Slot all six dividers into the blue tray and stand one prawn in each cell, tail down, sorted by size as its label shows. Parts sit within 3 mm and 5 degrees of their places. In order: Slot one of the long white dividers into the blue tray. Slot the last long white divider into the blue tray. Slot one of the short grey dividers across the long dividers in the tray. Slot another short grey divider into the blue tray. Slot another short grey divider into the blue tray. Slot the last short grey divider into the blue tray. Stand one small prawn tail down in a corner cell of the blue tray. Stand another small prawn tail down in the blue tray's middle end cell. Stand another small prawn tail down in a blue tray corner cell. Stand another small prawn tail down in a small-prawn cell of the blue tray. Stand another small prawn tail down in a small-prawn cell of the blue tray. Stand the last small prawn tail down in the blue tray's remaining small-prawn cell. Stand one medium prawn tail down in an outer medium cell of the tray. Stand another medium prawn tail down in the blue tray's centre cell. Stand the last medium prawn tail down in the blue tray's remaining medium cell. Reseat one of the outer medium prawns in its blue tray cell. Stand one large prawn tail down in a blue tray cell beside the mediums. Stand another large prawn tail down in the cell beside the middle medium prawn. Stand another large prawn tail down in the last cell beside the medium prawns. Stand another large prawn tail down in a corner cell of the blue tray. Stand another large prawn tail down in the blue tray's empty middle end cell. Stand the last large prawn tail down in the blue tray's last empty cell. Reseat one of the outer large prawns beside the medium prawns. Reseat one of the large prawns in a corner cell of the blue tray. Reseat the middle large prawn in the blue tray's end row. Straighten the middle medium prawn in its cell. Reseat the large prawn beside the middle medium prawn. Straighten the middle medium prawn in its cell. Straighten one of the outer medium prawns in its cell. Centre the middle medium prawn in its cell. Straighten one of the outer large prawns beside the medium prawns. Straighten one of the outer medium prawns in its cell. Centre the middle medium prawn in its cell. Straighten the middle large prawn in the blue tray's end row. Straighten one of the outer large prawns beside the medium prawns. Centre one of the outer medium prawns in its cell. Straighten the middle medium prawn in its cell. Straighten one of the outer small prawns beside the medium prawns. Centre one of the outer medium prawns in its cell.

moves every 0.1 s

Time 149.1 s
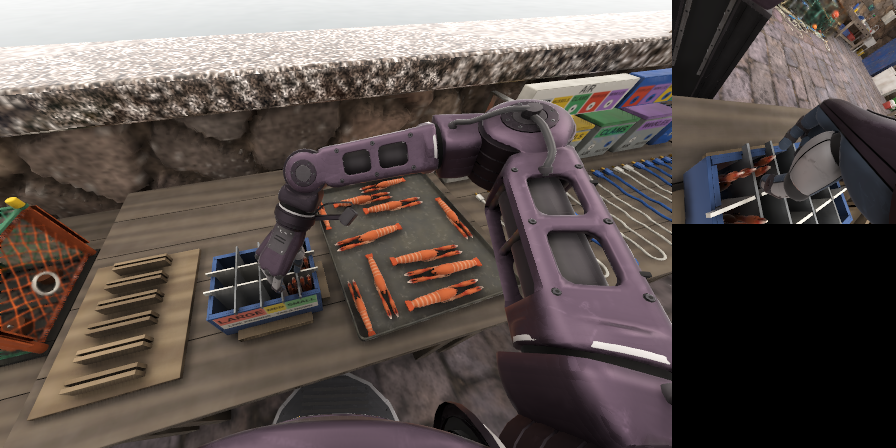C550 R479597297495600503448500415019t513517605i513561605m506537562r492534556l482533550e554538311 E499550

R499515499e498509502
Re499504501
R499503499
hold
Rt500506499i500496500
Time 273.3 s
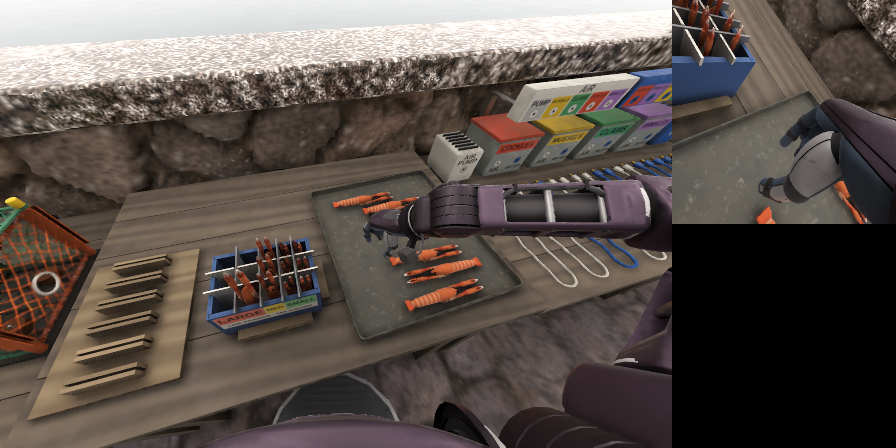C550 R526603319499600498439500579024t513514605i512565605m505536562r492534555l483533550e602541282 E499550

R555532501501527498500
R552531492501526499500
R547529487500525499500
R536522487500519499500
R522514491500512498500
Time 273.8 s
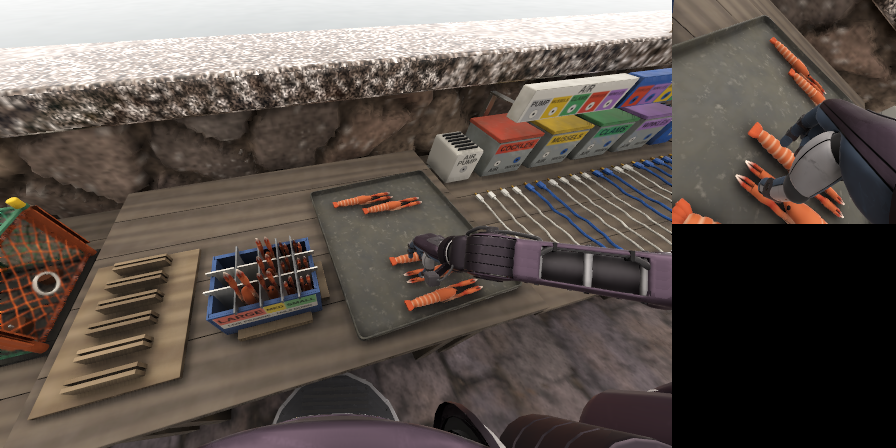C550 R549617315499600500474500597024t513514605i512565605m505536562r492534555l483533550e612552264 E499550

R510507496500506499500
hold
hold
hold
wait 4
R497506500
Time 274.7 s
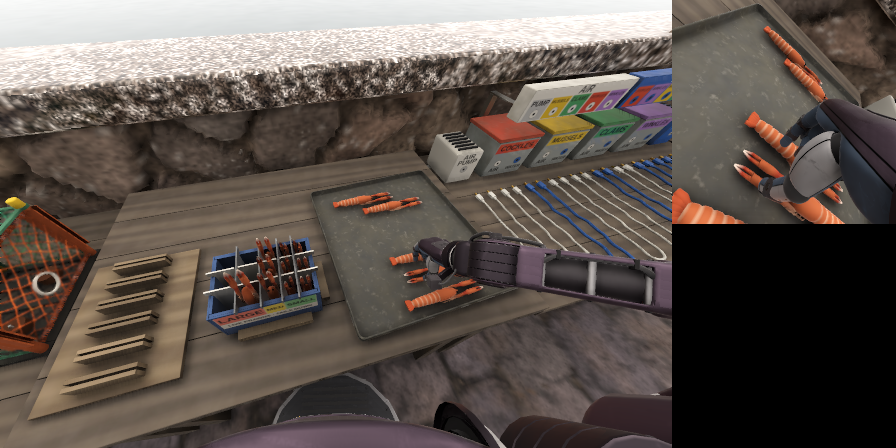C550 R551618315500600500478500597024t513514605i512565605m505536562r492534555l483533550e613553261 E499550

R496513500
R495520500
R496523500501499499500
R497521499e497504509
R499517499500500500500e498502506
